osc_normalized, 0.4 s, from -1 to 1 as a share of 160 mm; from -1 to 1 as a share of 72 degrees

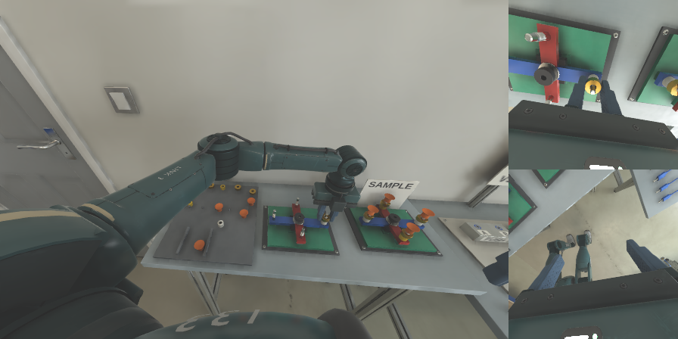R 331 -280 258, 0 0 -100, 0 -100 0, 110. L 503 -27 69, 0 0 -100, 30 -96 0, 25. Base. Camera 108 36 506, 72 33 -61, 42 -91 0

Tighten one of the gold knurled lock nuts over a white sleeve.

[0.000, 0.000, 0.000, 0.000, 0.000, 0.000, -1.00, -0.001, 0.003, -0.001, 0.001, -0.007, -0.715, 0.99, 0.000, 0.000, 0.000]
